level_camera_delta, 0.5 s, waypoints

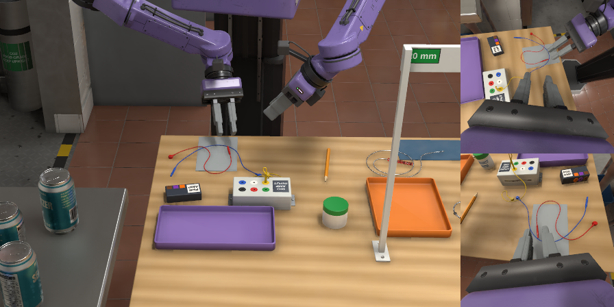R -11 932 1568, 13 67 -73, -98 -3 -20, 22. L 95 818 1464, -60 76 25, 39 0 92, 28. Camera 979, 0 54 84, 100 0 0

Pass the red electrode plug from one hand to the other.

R501504503506505497500 L501497507503500507500
